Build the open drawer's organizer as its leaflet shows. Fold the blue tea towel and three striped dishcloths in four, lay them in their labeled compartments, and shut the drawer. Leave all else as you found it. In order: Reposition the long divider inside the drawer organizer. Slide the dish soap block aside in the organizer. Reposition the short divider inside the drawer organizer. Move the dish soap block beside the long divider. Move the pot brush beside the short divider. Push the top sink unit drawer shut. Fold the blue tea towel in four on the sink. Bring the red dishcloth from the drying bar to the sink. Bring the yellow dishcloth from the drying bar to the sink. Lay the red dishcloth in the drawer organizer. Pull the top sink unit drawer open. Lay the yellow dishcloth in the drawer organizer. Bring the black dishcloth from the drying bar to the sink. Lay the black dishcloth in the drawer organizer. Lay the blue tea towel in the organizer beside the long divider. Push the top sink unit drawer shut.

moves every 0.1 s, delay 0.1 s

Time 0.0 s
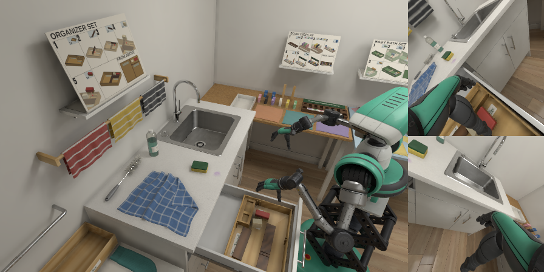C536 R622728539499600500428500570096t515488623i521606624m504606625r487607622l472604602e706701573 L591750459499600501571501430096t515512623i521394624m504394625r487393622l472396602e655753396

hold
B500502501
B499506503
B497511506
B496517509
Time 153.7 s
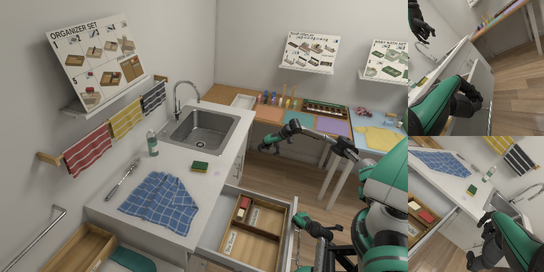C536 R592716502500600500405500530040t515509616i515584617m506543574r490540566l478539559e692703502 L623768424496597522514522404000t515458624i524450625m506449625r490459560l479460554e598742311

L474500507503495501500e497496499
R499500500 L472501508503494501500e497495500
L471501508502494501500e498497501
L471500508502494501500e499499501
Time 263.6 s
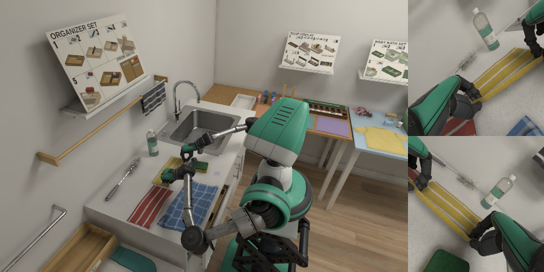C536 R474749524481598501405481524000t514537624i523549625m507550626r490543556l478542551e580710562 L455747479486598513585519450000t516459623i523443625m507446625r490457556l478459551e493722376

L501500499
hold
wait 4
Rt502513495i499496498m499495496r500499502l501500501 Lt500492497i499505498m499503498r500501502l501500501
R501500500t501503498i501506500m499505498r500498506l501498505 Lt499501500i500500499m499497500r500502506l501502505
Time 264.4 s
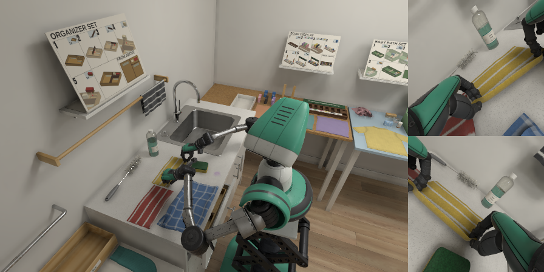C536 R474749524482598500405483525000t514537624i523549625m507550626r490543556l478542551e580710562 L456748478487598513585517450000t516459623i523443625m507446625r490457556l478459551e493722376

Rt501496500i501514502m499511500r500499506l500499506 Lt499508501i501496500m500493500
Rt501494500i500511500m500510500r500499503l501498507 Lt499509502i501495501m500493501r500501507l501502507
Rt500494501m500507501r500500502 Lt499507501
Rr500500502 Lm500499500r500501503l500500503
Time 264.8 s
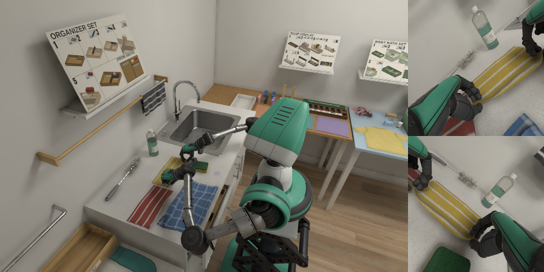C536 R475749524482598500405483525010t515535624i524560626m506559625r490541562l478540557e580710562 L456748478487598513585517450010t515465624i524440625m506440625r490459563l479461557e493722376

Rr500500502l500500501 Lr500500501
Rt500497500i500503500m500503500r500500502 Lt500502500i500498500m500498500
R500499500 Lt500503500i500497500m500497500
Rr500499501 L500499500t500502500
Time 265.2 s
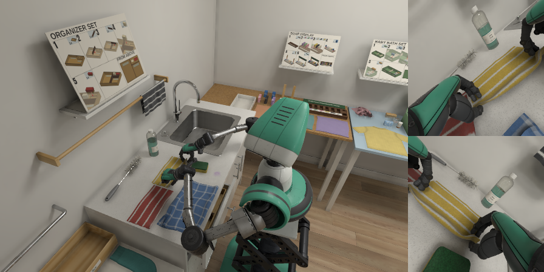C536 R475749524482598500405483525018t515530624i523563625m506563625r490541565l479539560e580710562 L456748478487598513585517450016t515469624i524437626m506438625r490460566l479461560e493722376

R500498500t500497500i500503500m500503500r500499501 L500498500t500503500i500497500m500497500
R500497499t500498500i500502500m500502500 L500497500
R503496498 L503496499
R506495498 L506495498
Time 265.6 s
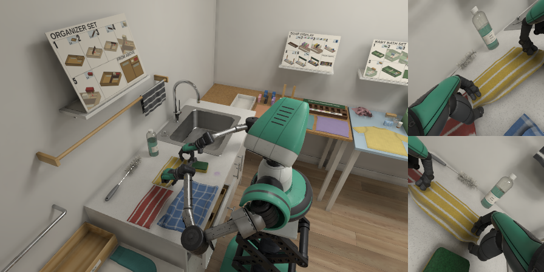C536 R475749524482598500405483525024t515528624i523566625m506566625r490540566l479539560e580709562 L456747478487598513585517450023t515472624i524434626m506434625r490460566l479461560e493722376

R508493498 L507493497
R508492497 L508491497
R507489497 L508489498
R506486498 L507486498
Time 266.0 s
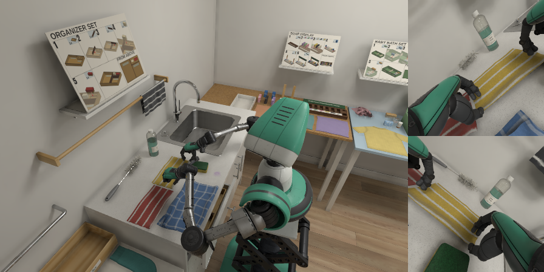C536 R478746523482598500405483525024t515528624i523566625m506566625r490540566l479539560e582709563 L459744477487598513585517450023t515472624i524434626m506434625r490460566l479461560e493721375

R505482498 L505482498e497491499
R504480498 L504480498e496489500
R503486498 L503486499
R501495499 L501495500
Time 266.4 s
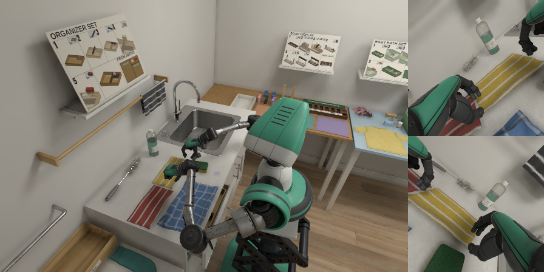C536 R480738522482598500405482525024t515528624i523566625m506566625r490540566l479539560e582706564 L461737476487598513585517450023t515472624i524434626m506434625r490460566l479461560e492718375

hold
hold
R501497500t500498500i500502500m500502500 L500498495
R502494501t500497500i500503500m500503500 L500496489
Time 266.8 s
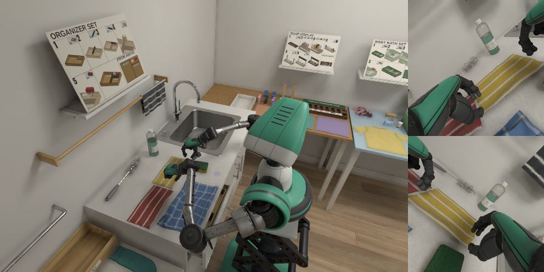C536 R480738522482598500405483525024t515527624i523566625m506566625r490540566l479539560e582706564 L461737476487598512585517450023t515472624i524434626m506434625r490460566l479461560e491718375

R502489501t500497500i500503500m500503500 L499492480
R503484502501501500500t500497500i500502500m500502500 L498489472499501501500
R504480503t500497500i500503500m500503500 L498486464
R505478503501501500500 L498484460
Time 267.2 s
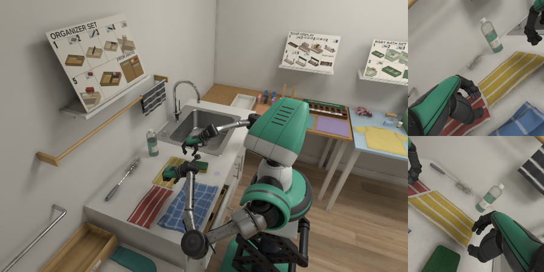C536 R481732523482598501405482525032t515523624i523570625m506570625r490540566l479539560e583704564 L460732465486598512584518449023t515472624i524434626m506434625r490460566l479461560e494715365

R505477504501501500500t500497500i500503500m500503500 L498484458499501500500
R505476504501502499500 L498484457
R505477504t501496500i500503500m500503500 L498484457
R504477503501501500500 L497483458499500500500e523480464
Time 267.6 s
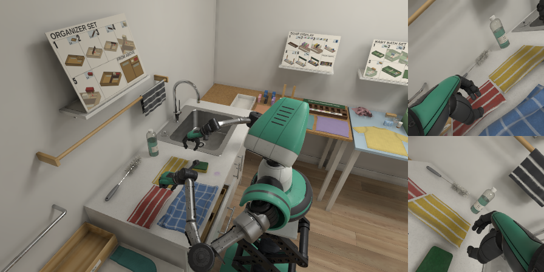C536 R483723524483598503405483527037t514521624i523573625m506573625r490540566l479539560e583701564 L458726449486598511584518449023t515472624i524434626m506434625r490460566l479461560e499712353

R504477504501501500500t500496500i500503500m500503500 L497483458499501500500
R505476504501501500500 L498483458
R505479503501501499500 L498486462499501500500
R504482503501502499500 L498487468
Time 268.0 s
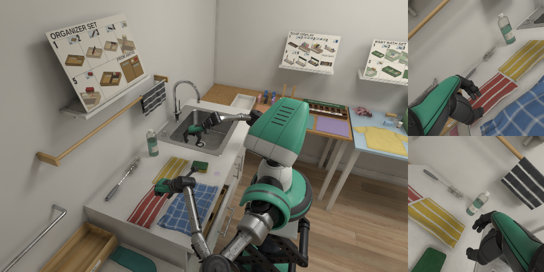C536 R485714526483598504406482528045t515517624i524576625m506576625r490540566l479539560e583698564 L457720432486598510583518448023t515472624i524434626m506434625r490460566l479461560e509703338

R502487502 L499491477499500500500
R501491501 L499494485
L499497493
hold
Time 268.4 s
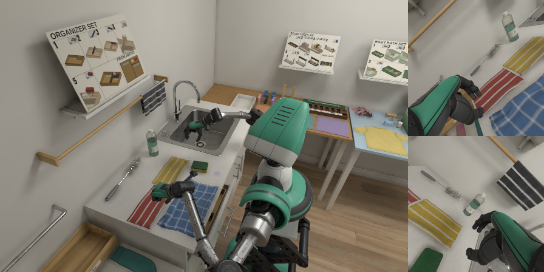C536 R486709527483598505406483529045t515517624i524576625m506576625r490540566l479539560e582696564 L456717423485598509583517447023t515472624i524434626m506434625r490460566l479461560e517699331

L500500500
R500500500
B500500501
B499500509
B496501523
B494501539
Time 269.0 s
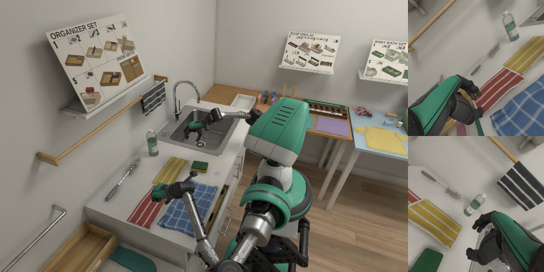C536 R485709526483599505406483529045t515517624i524576625m506576625r490540566l479539560e581696564 L456717422485599509584517448023t515472624i524434626m506434625r490460566l479461560e519698330

B492502552
B490502563
B488503570
B488502572
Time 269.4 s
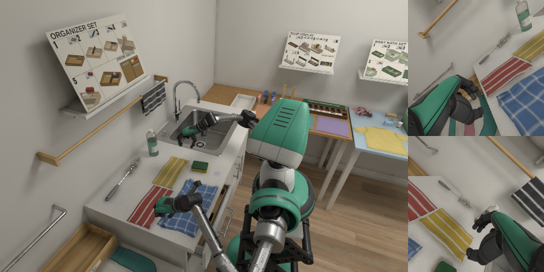C536 R476709508483599502403483515045t515517624i524576625m506576625r490540566l479539560e566696559 L462717401484599507590517460023t515472624i524434626m506434625r490460566l479461560e537698319

B489502570
B490502564
B492502553
B494501539
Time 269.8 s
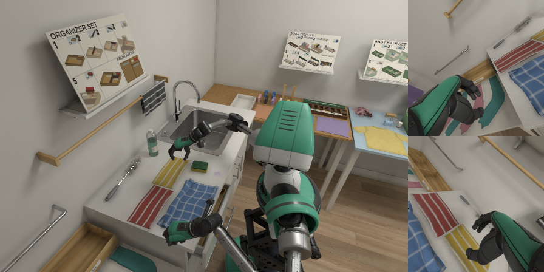C536 R469709481483599499402483495045t515517624i524576625m506577625r490540566l479539560e546696549 L477717373483598504596517479023t515472624i524434626m506434625r490460566l479461560e566698308

B496501523
hold
hold
hold
